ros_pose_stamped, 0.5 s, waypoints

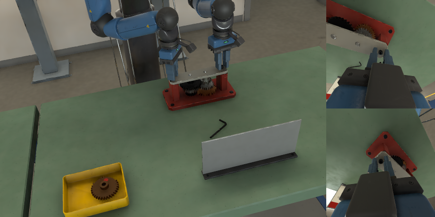R 349 -86 118, 0 0 -100, -61 79 0, 21. L 407 98 119, 0 0 -100, 13 99 0, 21. Base. Camera 1275 -585 807, -70 34 -63, 50 86 -10
right_pose: {position: {x: 0.3492, y: -0.0858, z: 0.1182}, orientation: {x: -0.325, y: 0.946, z: 0.001, w: 0.002}}
right_gripper: {position: 0.0209}
left_pose: {position: {x: 0.4070, y: 0.0979, z: 0.1186}, orientation: {x: -0.068, y: -0.998, z: -0.001, w: 0.000}}
left_gripper: {position: 0.0210}
base: {forward: 0.0000, left: 0.0000, turn_left: 0.000}

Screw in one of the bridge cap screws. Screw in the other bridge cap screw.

right_pose: {position: {x: 0.3495, y: -0.0858, z: 0.1186}, orientation: {x: -0.566, y: 0.824, z: 0.001, w: 0.001}}
left_pose: {position: {x: 0.4059, y: 0.0985, z: 0.1175}, orientation: {x: 0.198, y: -0.980, z: -0.001, w: 0.000}}
base: {forward: 0.0000, left: -0.0001, turn_left: 0.000}
